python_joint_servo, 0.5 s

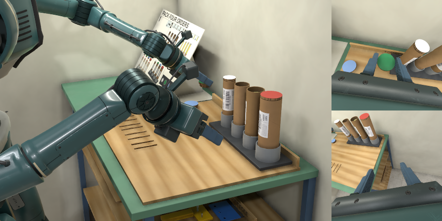R joints 1 49 11 116 -109 68 -20, 477 -327 243, 64 42 -64, 56 -83 1, 67. L joints 65 44 -87 92 18 -56 -100, 629 239 152, 78 10 -62, 13 -99 0, 42. Torso joints 480. Base. Camera 265 -1173 656, 15 91 -38, 98 -17 -3
right.servo_j([0.011, 0.861, 0.200, 2.027, -1.896, 1.180, -0.344])
right.gripper.move(0.067)
left.servo_j([1.137, 0.764, -1.519, 1.608, 0.320, -0.980, -1.737])
left.gripper.move(0.042)
torso.move(0.480)
base.move(0.000, 0.000, 0.000)

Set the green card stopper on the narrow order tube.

right.servo_j([0.013, 0.862, 0.200, 2.029, -1.896, 1.182, -0.342])
left.servo_j([1.281, 0.567, -1.522, 1.628, 0.465, -1.060, -1.875])
left.gripper.move(0.037)
